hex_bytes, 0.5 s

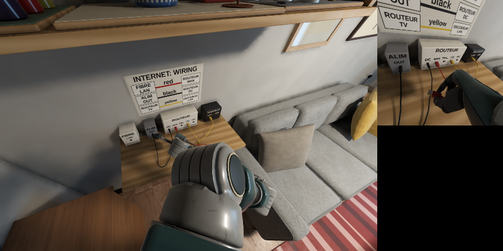R -87 611 394, -36 93 12, 33 0 94, 2, tips 15 35 124, 16 59 125, 7 44 69, -10 40 61, -21 39 55. Base. Head -75 48. Camera 689, 0 74 67, 100 0 0

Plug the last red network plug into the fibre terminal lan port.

D2E5239AE6247E6CA3FFF8078537D48127BA7D38018027C680380F7DD7F780E7E3800800800800800
